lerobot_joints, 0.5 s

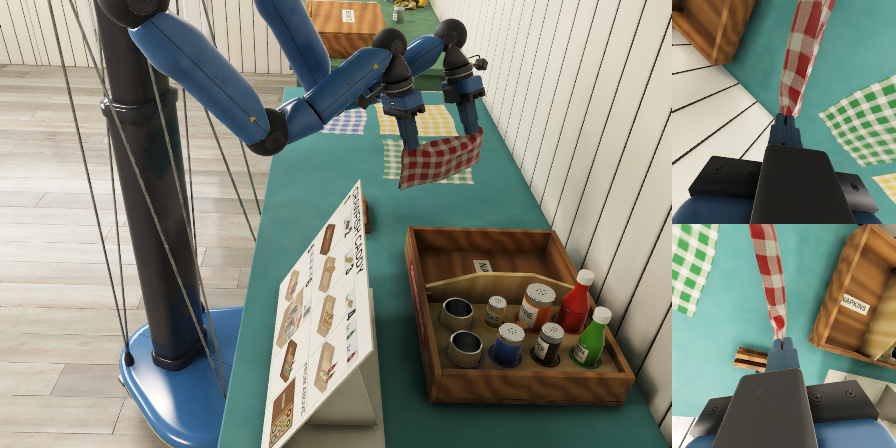R joints -51 31 91 -15 -110 -8, 471 180 207, 32 0 -95, 75 -61 25, 2. L joints 17 21 108 13 -107 -138, 583 324 207, 39 -10 -92, -72 58 -37, 2. Torso joints 707. Base. Camera 722 -1003 799, -28 78 -57, 93 36 4
{"right_j1.pos": -51.1, "right_j2.pos": 31.3, "right_j3.pos": 91.1, "right_j4.pos": -15.3, "right_j5.pos": -109.6, "right_j6.pos": -8.2, "right_grip.pos": 3, "left_j1.pos": 17.3, "left_j2.pos": 20.6, "left_j3.pos": 107.6, "left_j4.pos": 12.5, "left_j5.pos": -107.2, "left_j6.pos": -138.3, "left_grip.pos": 2, "t1.pos": 707.2, "forward.pos": 0.0, "left.pos": 0.0, "turn_left.pos": 0.0}

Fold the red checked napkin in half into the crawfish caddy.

{"right_j1.pos": -51.1, "right_j2.pos": 31.3, "right_j3.pos": 91.1, "right_j4.pos": -15.3, "right_j5.pos": -109.8, "right_j6.pos": -8.2, "right_grip.pos": 6, "left_j1.pos": 17.3, "left_j2.pos": 20.6, "left_j3.pos": 107.6, "left_j4.pos": 12.4, "left_j5.pos": -107.1, "left_j6.pos": -138.3, "left_grip.pos": 5, "t1.pos": 707.2, "forward.pos": 2.4, "left.pos": 6.8, "turn_left.pos": -3.8}
